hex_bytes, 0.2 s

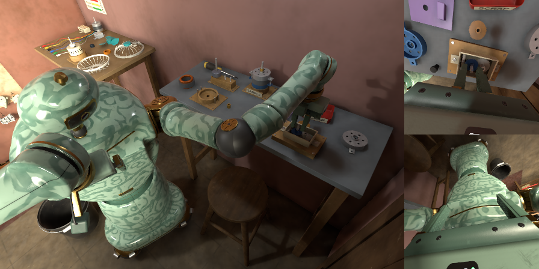R -280 408 266, -26 86 45, -87 0 -49, 110. L 266 541 518, 0 100 0, 75 0 -66, 22. Base. Camera 610, -7 73 68, 100 10 0

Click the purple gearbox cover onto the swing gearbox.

80080080080080080000083B7C57267F27E87FFBB1800800800
